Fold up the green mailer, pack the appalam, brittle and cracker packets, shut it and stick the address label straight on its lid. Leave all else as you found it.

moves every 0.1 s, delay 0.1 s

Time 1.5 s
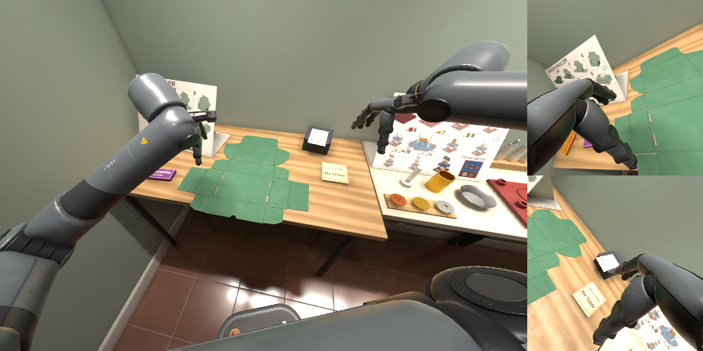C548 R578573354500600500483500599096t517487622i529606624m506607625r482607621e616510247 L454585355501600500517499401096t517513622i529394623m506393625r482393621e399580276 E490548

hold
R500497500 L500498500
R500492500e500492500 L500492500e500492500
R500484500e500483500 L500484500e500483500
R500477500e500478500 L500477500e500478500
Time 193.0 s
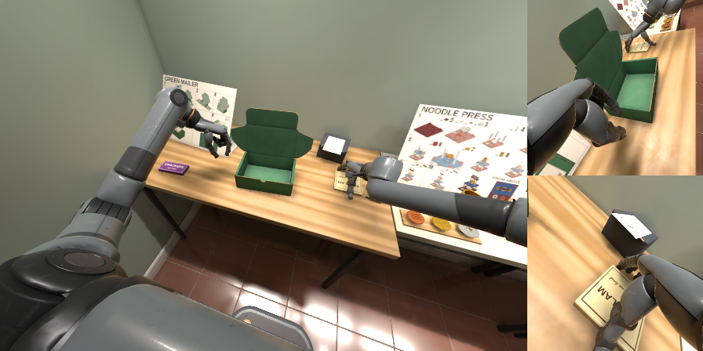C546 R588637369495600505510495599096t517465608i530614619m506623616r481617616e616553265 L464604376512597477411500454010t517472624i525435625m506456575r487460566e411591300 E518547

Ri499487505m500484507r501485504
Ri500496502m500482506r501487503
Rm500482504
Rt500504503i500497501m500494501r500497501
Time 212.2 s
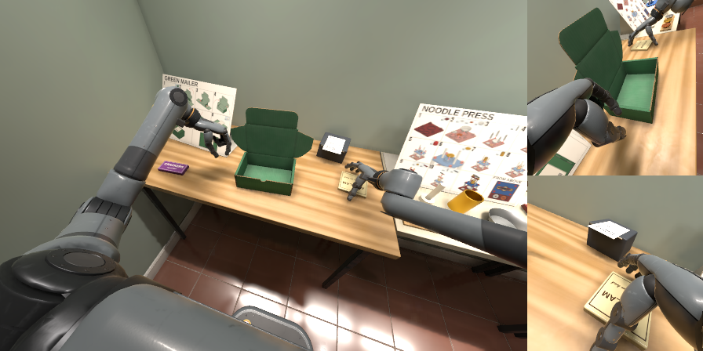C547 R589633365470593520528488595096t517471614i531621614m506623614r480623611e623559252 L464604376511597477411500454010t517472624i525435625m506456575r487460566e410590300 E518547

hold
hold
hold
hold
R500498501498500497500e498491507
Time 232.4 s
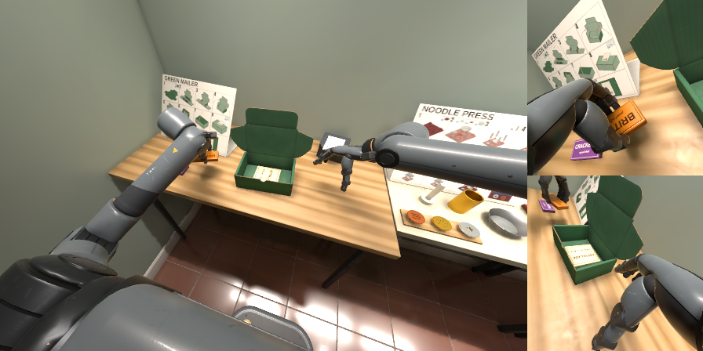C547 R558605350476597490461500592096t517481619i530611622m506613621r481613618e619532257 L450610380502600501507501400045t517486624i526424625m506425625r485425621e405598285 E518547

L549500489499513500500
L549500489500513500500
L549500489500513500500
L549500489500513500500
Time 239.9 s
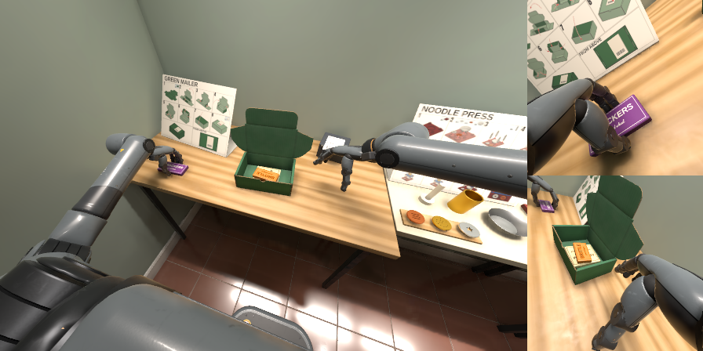C547 R558605350476597490461500592096t517481619i530611622m506613621r481613618e619532257 L405634387506600499472501404054t517489624i527419625m506418625r484419621e397595277 E518547

Lt501494499i500501499m500499499r500501499
Lt501486498i500505499m500500499r500502499
L500500500t501483498i499508499m500503499r500503499
Lm500504500
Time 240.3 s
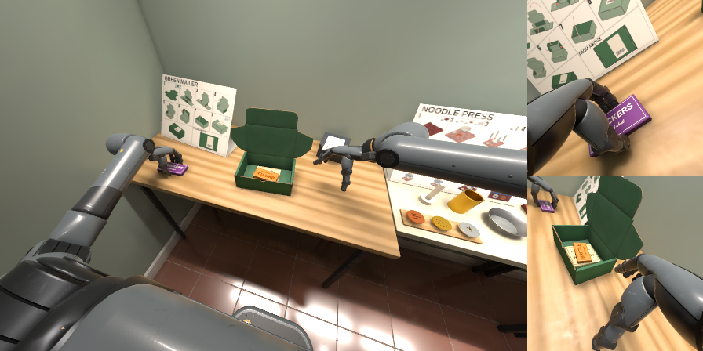C547 R558605350476597490461500592096t517481619i530611622m506613621r481613618e619532257 L405634387506600499472500404051t517487623i527419624m506419624r484420621e397595276 E518547

Lt500482498i499513499m500508499
hold
Li499512499
hold
hold
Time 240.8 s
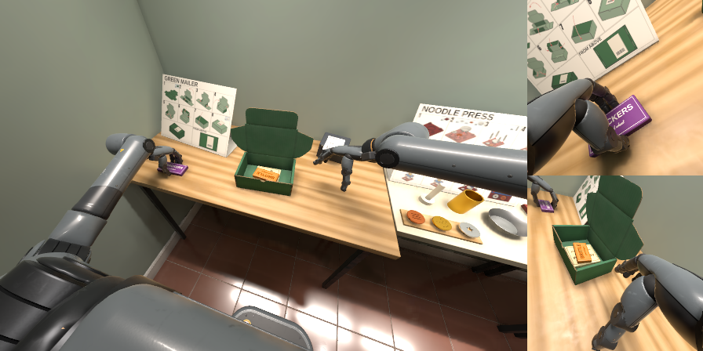C547 R558605350476597490461500592096t517481619i530611622m506613621r481613618e619532257 L405634387506600499472500404050t516488624i526421625m506421624r485421621e397595276 E518547

L500498500
L500494500
L500488500
L500481500
L500471500
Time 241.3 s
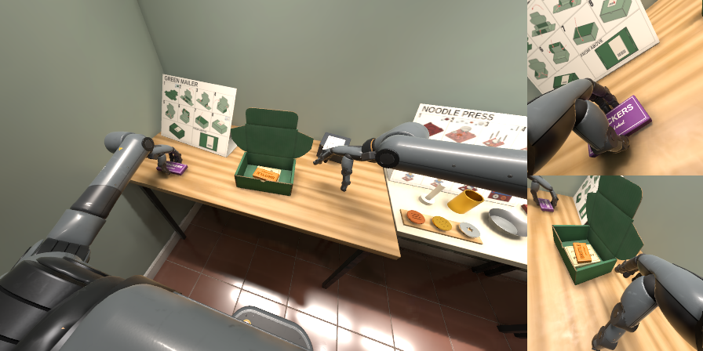C547 R558605350476597490461500592096t517481619i530611622m506613621r481613618e619532257 L405632387506600498472500404050t516488624i526421625m506421624r485421621e397594277 E518547

L501460500t502481498i499510499r500503500
L501463500
L500481500
hold
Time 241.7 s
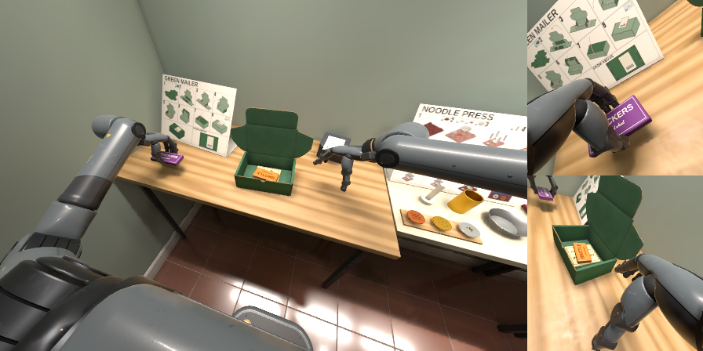C547 R558605350476597490461500592096t517481619i530611622m506613621r481613618e619532257 L405618387506600499472500404050t516488624i526421625m506421624r485421621e394590278 E518547

L500501500
hold
hold
hold
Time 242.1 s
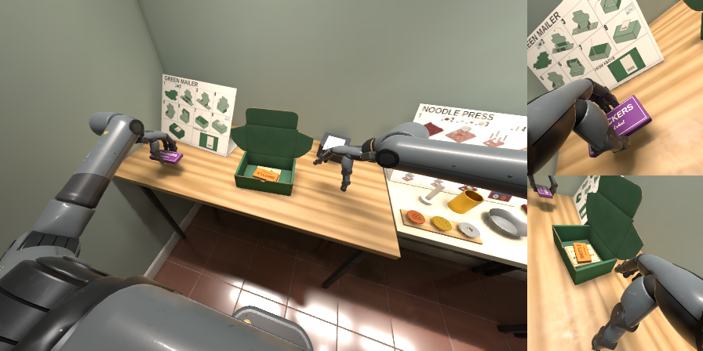C547 R558605350476597490461500592096t517481619i530611622m506613621r481613618e619532257 L405617387506600499472500404050t517488624i527421625m506421624r485421621e394589278 E518547

L500499499
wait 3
L500487500
L504477499
L521482496500501500500
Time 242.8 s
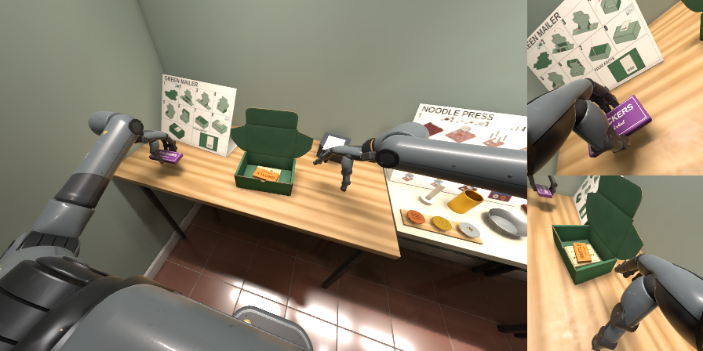C547 R558605350476597490461500592096t517481619i530611622m506613621r481613618e619532257 L405615387506600498472500404050t517488624i527421625m506421624r485421621e394589279 E518547

L538493493500502501500
L546499491500502501500
L548500491500502500500
L548500491500503500500
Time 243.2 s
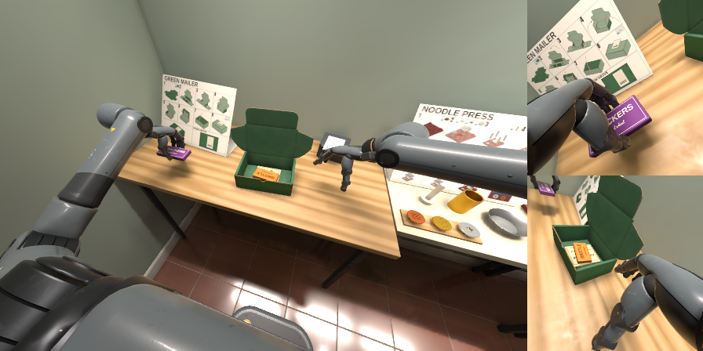C547 R558605350476597490461500592096t517481619i530611622m506613621r481613618e619532257 L421610384505600499470500405050t517488624i527421625m506421624r485421621e395590279 E518547

L548500491
L548500490500502500500
L547500491500503500500
L547500491501503501500
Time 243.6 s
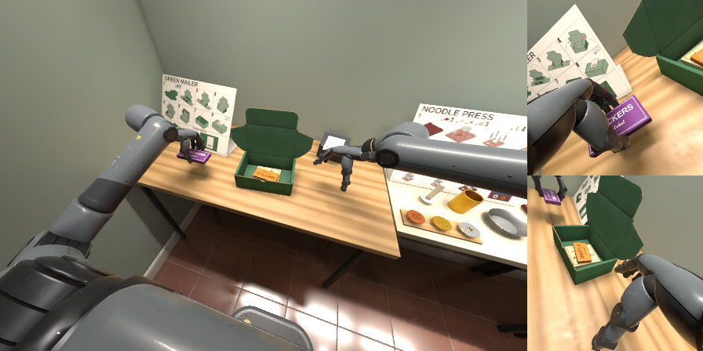C547 R558605350476597490461500592096t517481619i530611622m506613621r481613618e619532257 L439610380504600499467500405050t517488624i527421625m506421624r485421621e397592280 E518547

L547500491501502501500
L547499491500502500500
L547499491500503500500
L547500491500503500500
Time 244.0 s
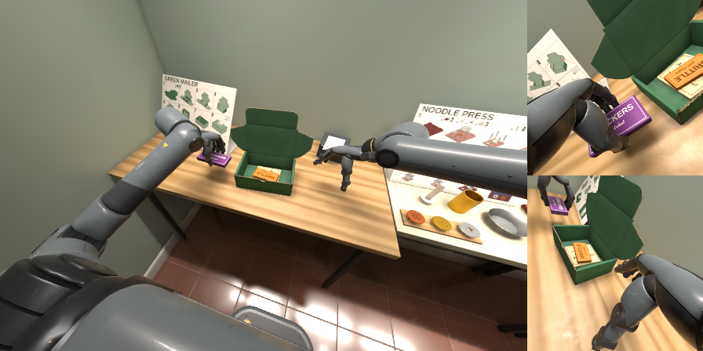C547 R558605350476597490461500592096t517481619i530611622m506613621r481613618e619532257 L462610376502600499463500407050t517488624i527421625m506421624r485421621e403595287 E518547

L547500491500503500500
L547500491
L547500491501502500500
L547500491501503501500
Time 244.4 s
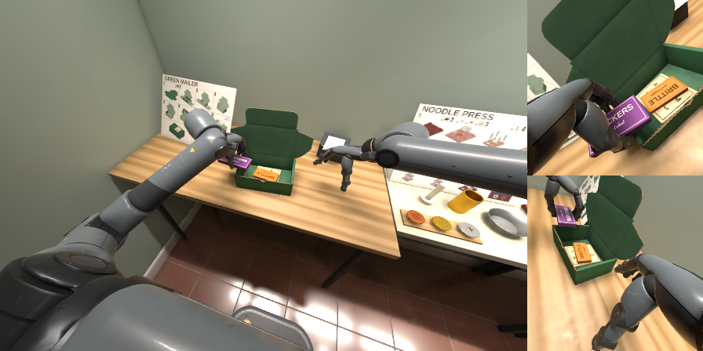C547 R558605350476597490461500592096t517481619i530611622m506613621r481613618e619532257 L483610372502600499460500408050t517488624i527421625m506421624r485421621e412597294 E518547

L547500491
L545503495500502500500
L540508501500502500500
L525520507
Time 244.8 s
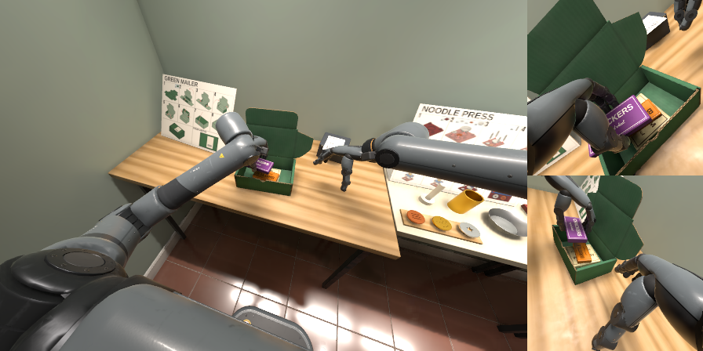C547 R558605350476597490461500592096t517481619i530611622m506613621r481613618e619532257 L502611370500600500457500410050t517488624i527421625m506421624r485421621e423599302 E518547

L510530510
L501530506
L499524502
L499515500
